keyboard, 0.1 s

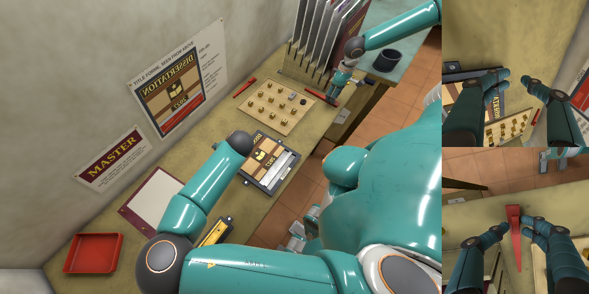R 450 704 666, 4 100 -5, -73 0 -68, 20, tips 0 -19 146, 12 18 147, -12 18 147. L -43 646 352, -23 91 35, -71 -40 58, 17, tips 0 18 145, 12 -16 147, -12 -17 147. Base. Camera 740, -7 85 52, 100 8 0

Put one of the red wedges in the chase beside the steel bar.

R> f1
